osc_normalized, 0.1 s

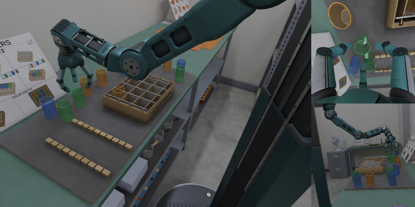R 591 -253 119, -1 0 -100, -47 88 1, 67, tips 0 -42 152, 36 21 152, -36 21 152. Base. Camera 259 427 569, 1 -79 -61, -100 -5 5

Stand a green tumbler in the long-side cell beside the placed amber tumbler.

[0.003, 0.000, -0.003, 0.000, 0.000, 0.000, 0.09, 0.000, 0.000, 0.000, 0.000, 0.000, 0.000, 0.000, 0.000, 0.000, 0.000, 0.000, 0.000]
